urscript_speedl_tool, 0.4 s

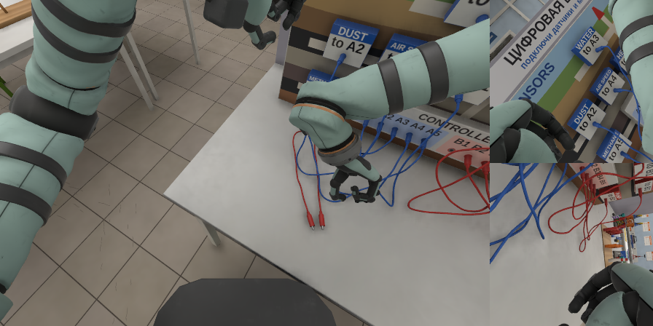R 203 386 146, -4 87 -50, 100 -1 -9, 8, tips 15 25 90, 15 54 91, 6 37 62. L 45 149 290, 22 95 23, -73 31 -60, 6, tips 15 -25 90, 15 -53 92, 6 -36 62. Base. Head 0 46. Camera 503, 0 85 52, 100 0 0

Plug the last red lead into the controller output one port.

speedl(in_tool([-0.002, 0.004, 0.001, 0.00, 0.00, 0.00]), a=5) # right
rq_move(229) # right
set_thumb([0.000, 0.000, 0.000]) # right
set_index([0.000, 0.000, 0.000]) # right
set_middle([0.000, 0.000, 0.000]) # right
speedl(in_tool([0.006, -0.002, -0.001, 0.00, 0.00, 0.00]), a=5) # left
rq_move(233) # left
set_thumb([0.000, 0.000, 0.000]) # left
set_index([0.000, 0.000, 0.000]) # left
set_middle([0.000, 0.000, 0.000]) # left
set_base([0.033, 0.047, 0.064])
set_head([0.00, 0.00])
